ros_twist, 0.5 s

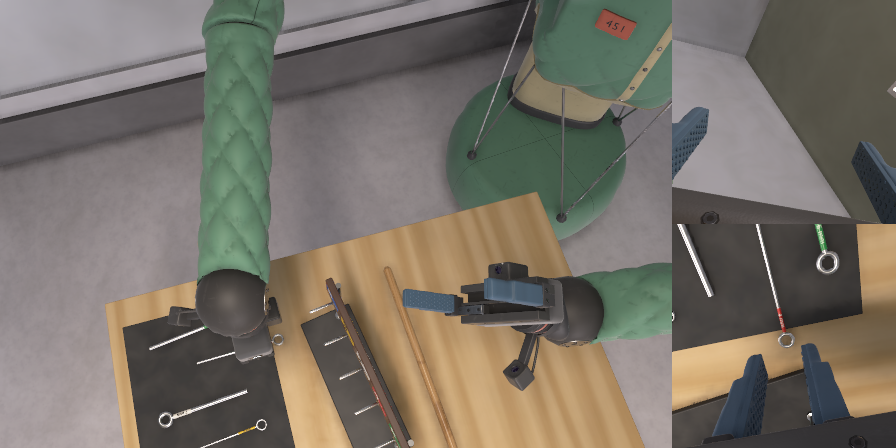R 911 -448 104, 0 0 -100, -80 -59 0, 28. L 836 -211 389, 31 -74 59, -10 59 80, 110. Camera 1020 -266 1020, -32 -13 -94, -35 94 -1

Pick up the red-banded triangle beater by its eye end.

right_twist: {linear: {x: -0.001, y: 0.000, z: -0.067}, angular: {x: 0.00, y: 0.00, z: 0.00}}
right_gripper: {position: 0.028}
left_twist: {linear: {x: 0.000, y: -0.001, z: -0.069}, angular: {x: 0.00, y: 0.00, z: 0.00}}
left_gripper: {position: 0.110}
